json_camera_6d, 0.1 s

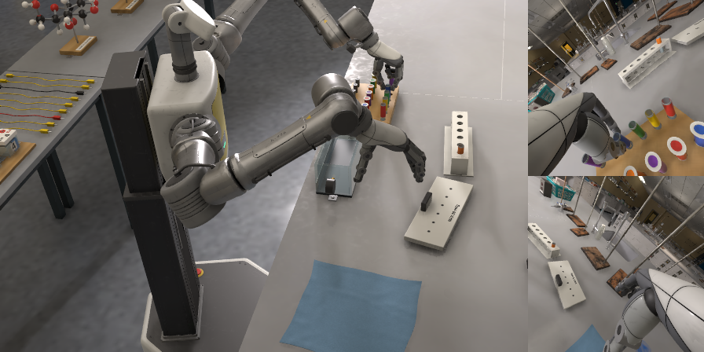R 259 -7 1408, 9 78 61, 100 -8 -5, 104, tips 9 -10 133, 25 112 135, 7 113 135, -11 113 131. L 391 -283 2103, 9 79 61, -95 -11 28, 4, tips 16 -35 134, 17 -64 136, 7 -47 80, -10 -43 71. Base. Camera 1184, -9 -78 -61
{"right": {"position": [0.259, -0.007, 1.408], "rotation": [-0.012, -0.614, 0.789, 0.996, -0.080, -0.047], "gripper": 0.104, "thumb": [0.009, -0.010, 0.133], "index": [0.025, 0.112, 0.135], "middle": [0.007, 0.113, 0.135], "ring": [-0.011, 0.113, 0.131]}, "left": {"position": [0.391, -0.283, 2.103], "rotation": [-0.287, 0.610, -0.739, -0.953, -0.106, 0.282], "gripper": 0.004, "thumb": [0.016, -0.035, 0.134], "index": [0.017, -0.064, 0.136], "middle": [0.007, -0.047, 0.080], "ring": [-0.010, -0.043, 0.071]}, "base": [0.000, 0.000, 0.000]}

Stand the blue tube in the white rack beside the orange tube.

{"right": {"position": [0.259, -0.008, 1.408], "rotation": [-0.012, -0.614, 0.789, 0.996, -0.080, -0.047], "gripper": 0.104, "thumb": [0.009, -0.010, 0.133], "index": [0.025, 0.112, 0.135], "middle": [0.007, 0.113, 0.135], "ring": [-0.011, 0.113, 0.131]}, "left": {"position": [0.389, -0.297, 2.092], "rotation": [-0.287, 0.610, -0.739, -0.953, -0.106, 0.282], "gripper": 0.000, "thumb": [0.017, -0.050, 0.129], "index": [0.019, -0.050, 0.131], "middle": [0.007, -0.047, 0.076], "ring": [-0.010, -0.043, 0.068]}, "base": [0.000, 0.000, 0.000]}
